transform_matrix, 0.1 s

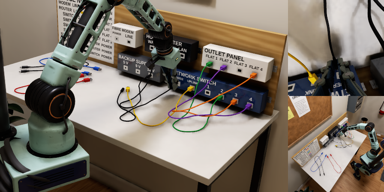R 630 203 861, 41 17 -90, -34 94 2, 10. Base. Camera -345 -1007 1492, 52 75 -41, 83 -55 4
matrix: -0.847 -0.343 0.406 0.630 -0.300 0.939 0.166 0.203 -0.438 0.019 -0.899 0.861; gripper: 0.010
base: 0.000 0.000 0.000

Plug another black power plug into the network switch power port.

matrix: -0.847 -0.343 0.406 0.631 -0.301 0.939 0.167 0.205 -0.438 0.019 -0.899 0.862; gripper: 0.000
